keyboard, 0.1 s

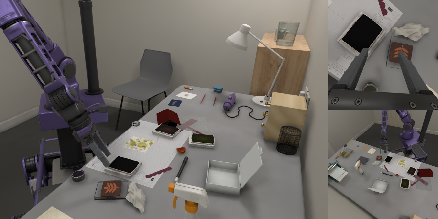R -184 504 712, 48 87 -3, 16 -13 -98, 63. Camera 592, 1 41 91, 100 -2 0

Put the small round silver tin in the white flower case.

> a23 f6 i2 e3
